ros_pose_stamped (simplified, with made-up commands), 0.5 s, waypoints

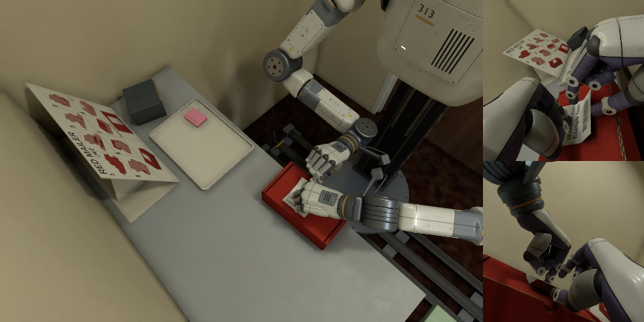R 424 -27 916, 88 2 -47, 47 -7 88, 10, tips 15 28 125, 15 61 125, 7 44 72, -10 41 64, -22 40 58. L 472 -20 898, 15 -37 -92, -34 85 -40, 0, tips 21 -44 80, 17 -47 124, 6 -43 74, -10 -40 66, -23 -39 60. Base. Camera 760 143 1725, -27 -39 -88, -74 67 -8
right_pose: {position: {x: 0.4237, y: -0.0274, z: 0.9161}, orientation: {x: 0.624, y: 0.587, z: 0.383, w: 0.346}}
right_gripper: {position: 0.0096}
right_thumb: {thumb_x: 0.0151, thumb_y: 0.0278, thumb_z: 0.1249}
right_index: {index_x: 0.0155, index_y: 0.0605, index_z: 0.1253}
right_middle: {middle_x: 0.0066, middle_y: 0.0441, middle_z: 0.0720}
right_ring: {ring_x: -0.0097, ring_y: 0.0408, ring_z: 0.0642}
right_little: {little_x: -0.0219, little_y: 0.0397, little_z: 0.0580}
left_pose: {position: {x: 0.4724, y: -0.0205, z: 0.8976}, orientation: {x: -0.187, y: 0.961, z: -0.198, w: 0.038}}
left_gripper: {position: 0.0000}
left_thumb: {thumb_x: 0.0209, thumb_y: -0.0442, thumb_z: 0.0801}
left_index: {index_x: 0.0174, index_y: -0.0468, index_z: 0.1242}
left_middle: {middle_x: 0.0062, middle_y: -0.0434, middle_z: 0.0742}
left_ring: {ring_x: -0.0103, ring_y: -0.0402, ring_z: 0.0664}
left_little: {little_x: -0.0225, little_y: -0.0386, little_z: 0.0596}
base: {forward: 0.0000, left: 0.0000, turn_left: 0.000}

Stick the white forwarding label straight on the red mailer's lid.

right_pose: {position: {x: 0.4004, y: -0.0291, z: 0.9161}, orientation: {x: 0.625, y: 0.588, z: 0.383, w: 0.343}}
right_gripper: {position: 0.0000}
right_thumb: {thumb_x: 0.0151, thumb_y: 0.0370, thumb_z: 0.1230}
right_index: {index_x: 0.0152, index_y: 0.0606, index_z: 0.1253}
right_middle: {middle_x: 0.0066, middle_y: 0.0441, middle_z: 0.0740}
right_ring: {ring_x: -0.0097, ring_y: 0.0398, ring_z: 0.0658}
right_little: {little_x: -0.0213, little_y: 0.0388, little_z: 0.0597}
left_pose: {position: {x: 0.4726, y: -0.0193, z: 0.8795}, orientation: {x: -0.188, y: 0.964, z: -0.183, w: 0.035}}
left_thumb: {thumb_x: 0.0206, thumb_y: -0.0438, thumb_z: 0.0807}
left_index: {index_x: 0.0172, index_y: -0.0467, index_z: 0.1243}
left_middle: {middle_x: 0.0062, middle_y: -0.0439, middle_z: 0.0743}
left_ring: {ring_x: -0.0103, ring_y: -0.0402, ring_z: 0.0663}
left_little: {little_x: -0.0224, little_y: -0.0391, little_z: 0.0603}
base: {forward: 0.0000, left: 0.0007, turn_left: 0.000}
